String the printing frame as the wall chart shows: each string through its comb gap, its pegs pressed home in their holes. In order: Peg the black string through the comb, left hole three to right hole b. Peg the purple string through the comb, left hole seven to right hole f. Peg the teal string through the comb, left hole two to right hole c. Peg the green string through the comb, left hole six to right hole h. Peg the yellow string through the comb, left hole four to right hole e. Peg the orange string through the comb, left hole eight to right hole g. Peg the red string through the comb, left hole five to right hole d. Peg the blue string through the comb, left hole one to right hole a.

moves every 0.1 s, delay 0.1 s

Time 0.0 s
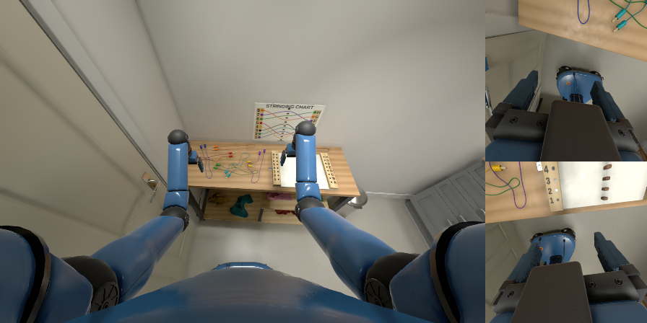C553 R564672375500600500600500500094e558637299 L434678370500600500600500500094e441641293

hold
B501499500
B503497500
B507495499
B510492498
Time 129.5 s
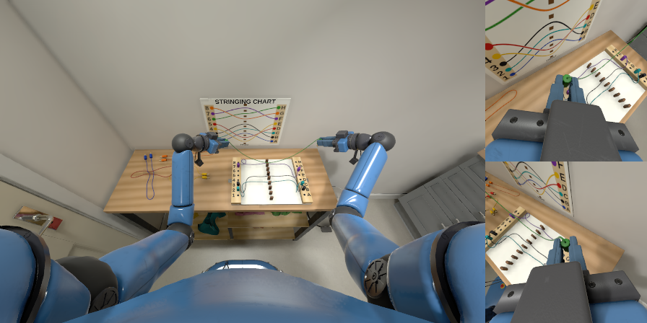C553 R592641386442558557570500571014e584637291 L481640385558557558571500429014e446648282

hold
hold
hold
R497512501500500501500 L502512501
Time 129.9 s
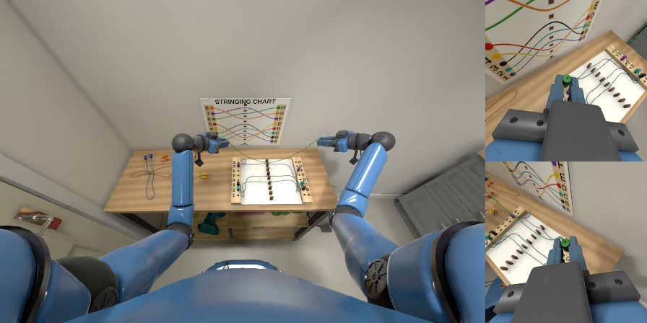C553 R592641386442558557570500571014e584637291 L481640385558557558571500429014e446648282

R493525502 L506526502500501499500
R486533502 L513535501500502499500
R480536501500499500500 L519537501500503500500
R469532500500498500500 L530532500500506500500
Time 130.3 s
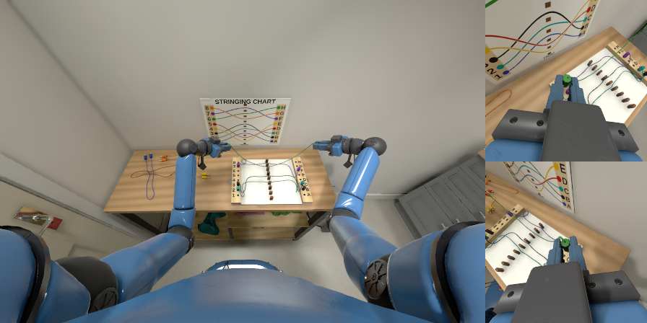C553 R586655387441557557570501572014e580640287 L486654385560557556568500427014e447649278

R459525501500498500500 L540525499500509500500
R456522502500497500500 L543522497500512500500
R458523504500496500500 L541523495500514500500
R467529507500494500500 L532529493500518500500
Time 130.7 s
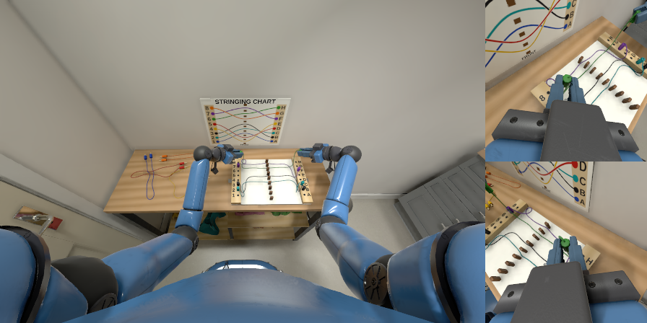C553 R567666388438557554566501575014e571644285 L505666384569557545555500416014e451648281

R481533510500493500500 L518534490500522500500
R505526513500493500500 L495526488500524500500
R526516513500494500500 L474515489500522500500
R535507508500496500500 L465507492500516500500
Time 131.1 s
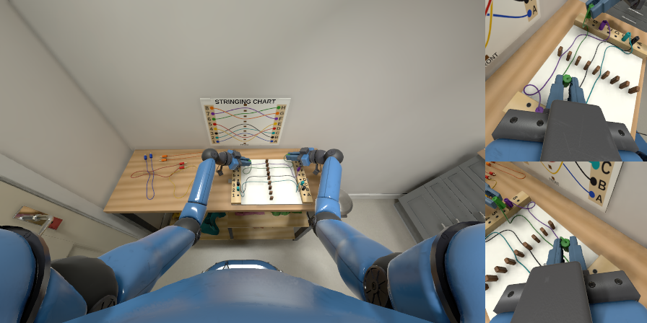C553 R566677393433557548559501581014e575639293 L506677380579557522527500404014e449644288

R533504503500498499500 L466504495500509500500
R522508500500499499500 L477508497500504500500
R510513499 L490512499500502500500
R503509499 L497509500
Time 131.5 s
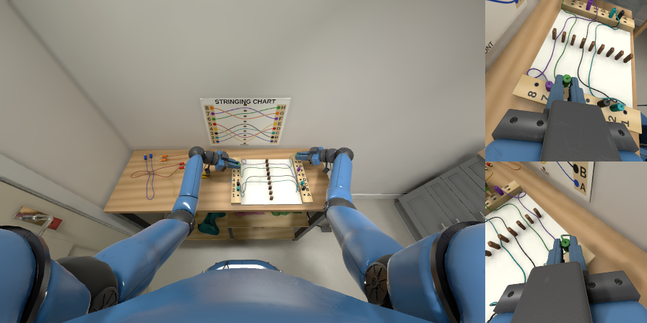C553 R577681394431557546556501583014e581633298 L494680378581557512515500401014e445643292

R501503500
hold
L500500500
R500499499
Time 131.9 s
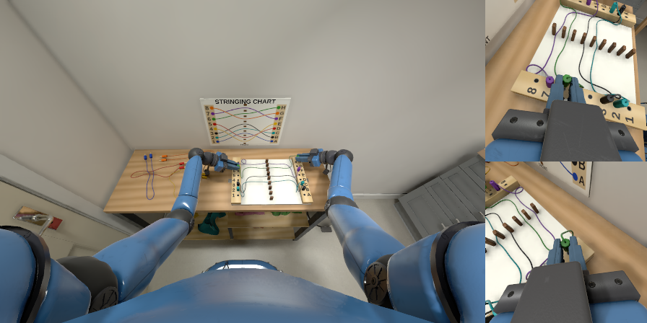C553 R578682394432557546556500583014e581632298 L494682378581557512515500401014e445642292

hold
hold
hold
R500501500 L499501499
R501503500 L499503499
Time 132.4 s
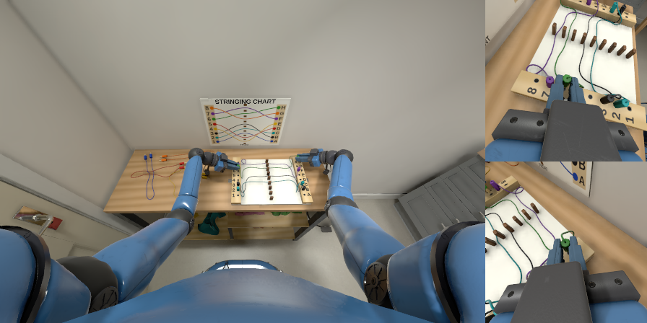C553 R578682394432557546556500583014e581632298 L494682379581557512515500401014e445642292

R501504500 L499505500500500501500
R501505500 L500505500
R501505500 L500505500
R500505500500500499500 L500505500
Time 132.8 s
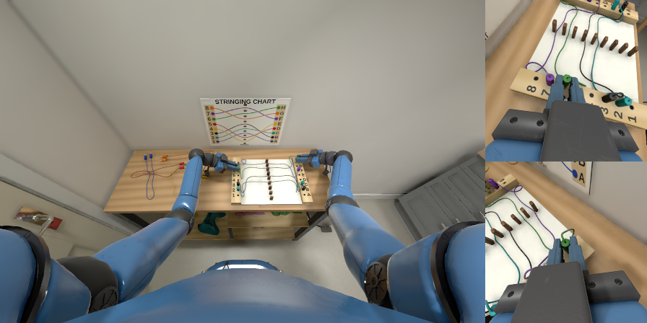C553 R578685394432557546556501583014e582632299 L493685378581558512515500401014e445642292

R500505500 L499506500
R500506500 L500508500
R500508501 L501509500
R500509501499500499500 L501509500499500502500
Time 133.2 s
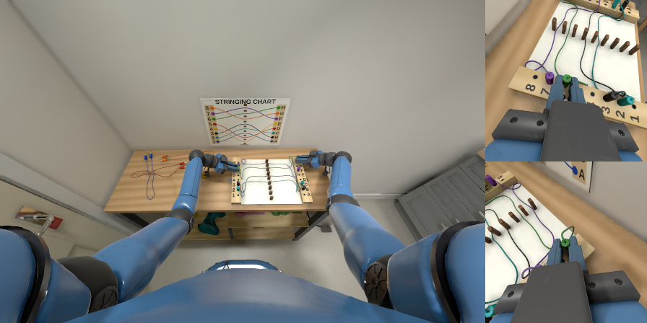C553 R578686395432557546556500583014e583631300 L493686379581557512515500401014e445642293

R499508501499500498500 L501508500
R499509501 L501509500499500502500
R500511501 L501511500
R500513501498500499500 L501513501
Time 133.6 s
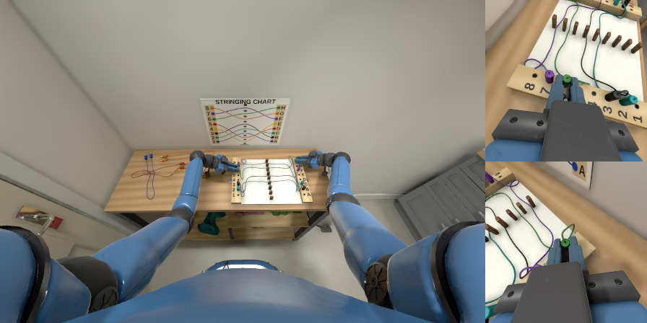C553 R578688395433558546556499583014e583630302 L493688380580558513515501401014e446642294

R500511501 L501510500
hold
hold
R500505501 L500505500
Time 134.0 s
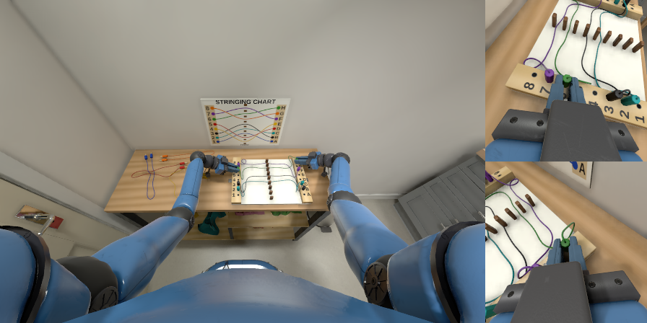C553 R579689396432558546556499583014e583629303 L494688380581557512515501401014e446642295

R500501500498500498510 L500501499499500502510
R500500500499500499506 L499500499499500502507
hold
L500499499
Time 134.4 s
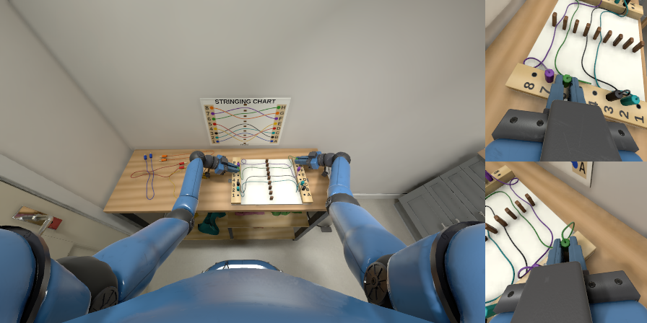C553 R578688394433559545556500583023e582631300 L493688378580559512515500401014e445642292

hold
hold
R501499499 L498499500
R506493495 L492493499
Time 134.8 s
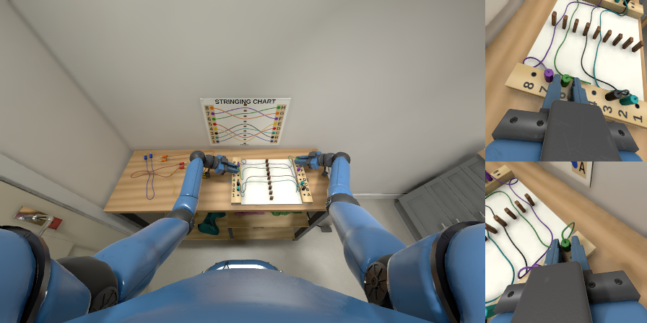C553 R578688394433559545556500583020e582631300 L493688378580559512515500401021e445642292

R512485491 L484485498500499501500
R512475488 L479476497499494503500
R506466485 L478469497499489505500
R494461482499499499500 L479470498498482508500
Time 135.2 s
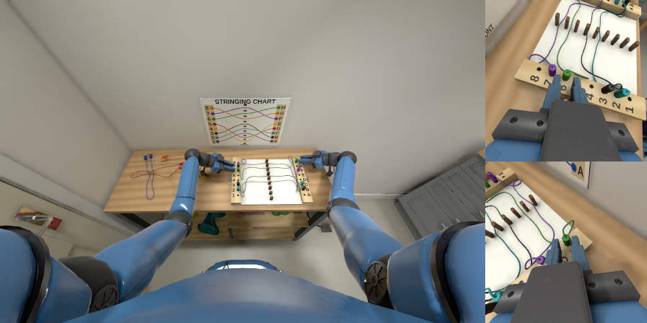C553 R582680390433559545556500583020e582636293 L486680377577562516521500402021e443645286

R482460479499498498500 L482476499496476510503
R468469474499497498500 L484484500494473511500
R459481468498496498500 L485490501492472511500
R454491465498495498500 L485495502491472510500
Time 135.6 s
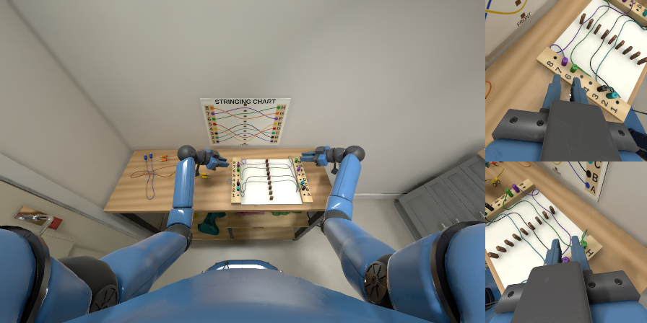C553 R573665380434562542554499584020e573644284 L477670377556575537556499417024e445649279

R452496464498495498500 L485497502491472509500
R452497463497495497500 L485498502490471508500
R453495463498494497500 L484499501489471507500
R456491467498495497500 L484499501488471506500
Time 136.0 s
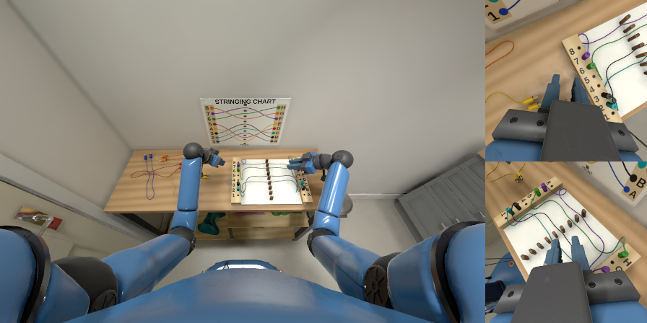C553 R550662362435568535547499588020e562651271 L470669378523588542589499454024e449649280

R460488470498496498500 L484500502487471504500
R468486475499496498500 L485500502487471503500
R476487481499497499500 L485500502487471502500
R486492490499498500500 L485500501488471500500
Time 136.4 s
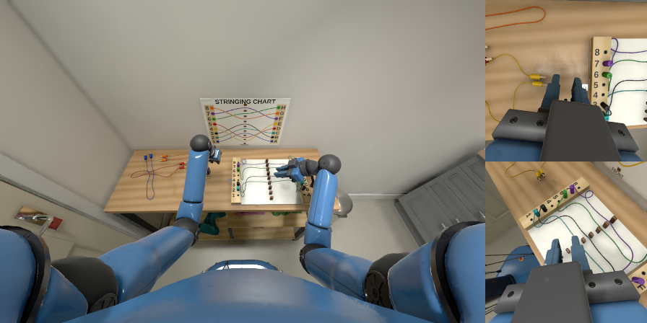C553 R536657351436571531543499590020e557654264 L463669379502595530600498497024e451644289

L484500500489471499500
L484500500491470499500
L484501501492469498500
R500499499 L484503500494469498500
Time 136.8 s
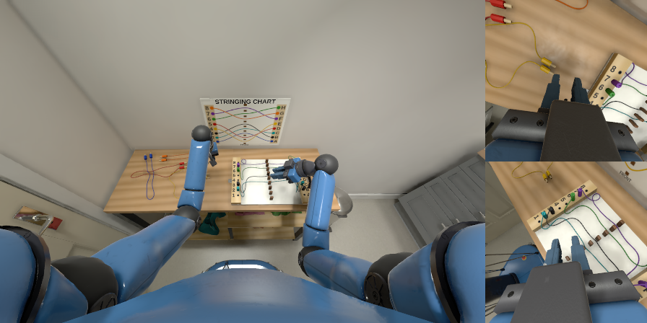C553 R534656350436571530542500591020e557654264 L456669379495599516593499537024e451639296

L484504499495470497500
L484506499496470495500
L484509499495470493500
L484512500494471490500
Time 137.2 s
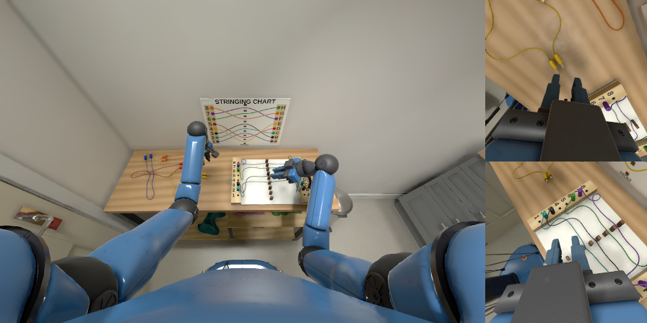C553 R534656350436571530542500591020e557654264 L448673379497600504561498579024e447637300

L485513500494473487500
L487511499494477485500
L488508499494480484500
R500500500 L490507499494481484500
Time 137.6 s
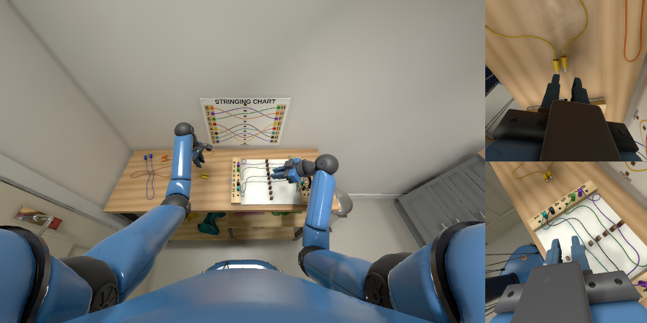C553 R534656350436571530542500591020e557654264 L442678379519598496527498596024e439634303

L491506499495484485500
L495503499497491491500
L498500500499497497500
L500499500
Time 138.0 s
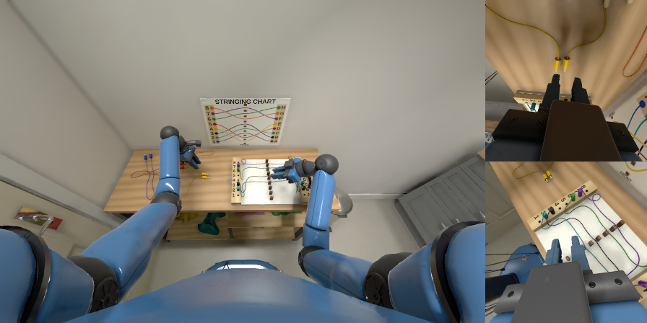C553 R534656350436571530542500591020e557654264 L440679379534594495512501599024e434633303

hold
L500501499500500499500
L500505498500500493500
L499510497499499486500
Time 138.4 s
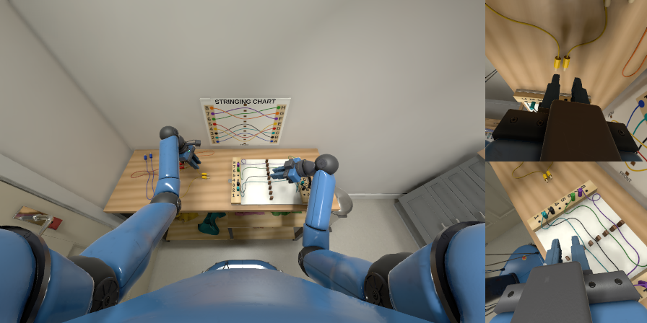C553 R534656350436571530542500591020e557654264 L440680378536593495512500599024e433633303

L498518497499499484500
L498526497499499484500
L499529498499499490500
L500527499
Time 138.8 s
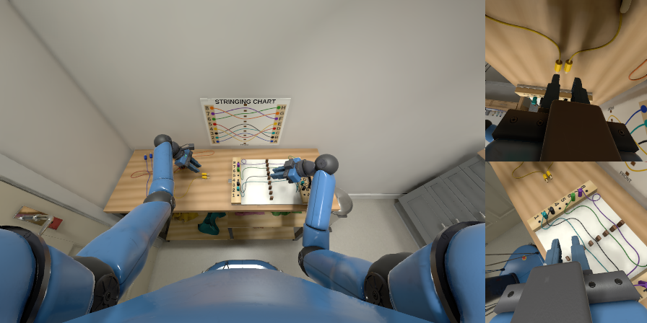C553 R534656350436571530542500591020e557654264 L439689377556582494510500599024e428631305

L501521500
L501515500
L502507500
L505502499
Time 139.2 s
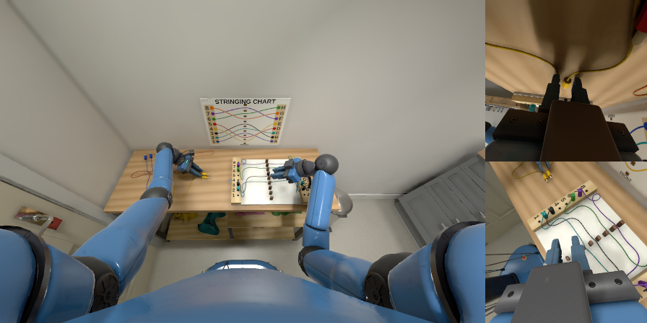C553 R534656350436571530542500591020e557654264 L440698377557582494510500599024e427629306

L508500499
L510500499
L509500499
L508501499
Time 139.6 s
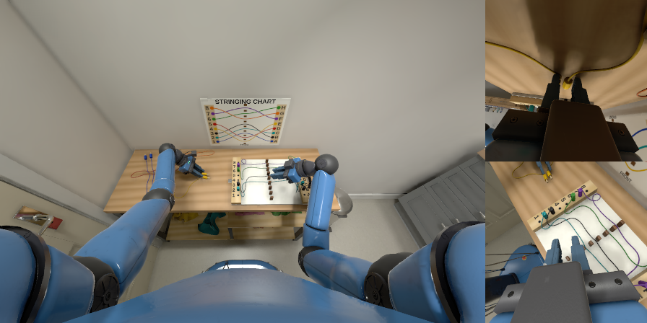C553 R534656350436571530542500591020e557654264 L443698377557582494510500599024e429631305

hold
hold
hold
R500500500 L501502500500500500476
hold
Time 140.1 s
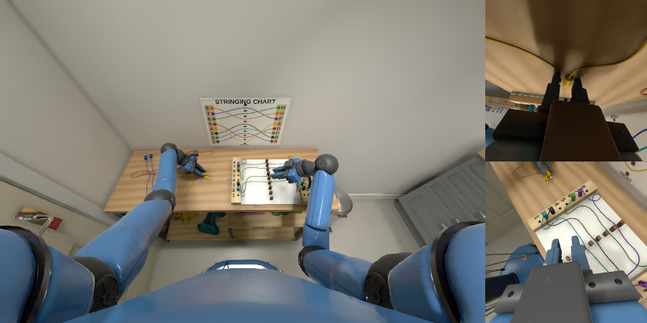C553 R534656350436571530542500591020e557654264 L444697377557582494510500599024e430631305

hold
hold
hold
hold
